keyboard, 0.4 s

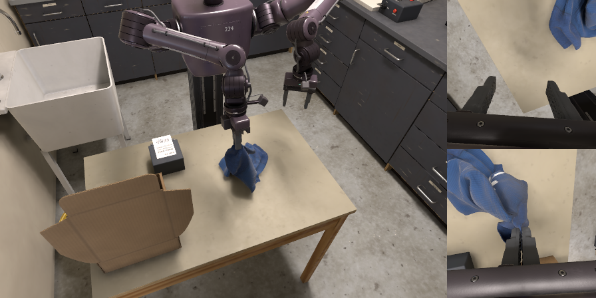R 46 714 667, 7 98 -19, 33 -20 -92, 2. L 273 726 892, 0 100 0, -98 0 18, 69. Base. Camera 1759, 0 74 67, 100 0 0

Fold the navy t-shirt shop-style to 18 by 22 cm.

R> d11 r68 w9 k6 l2 x1
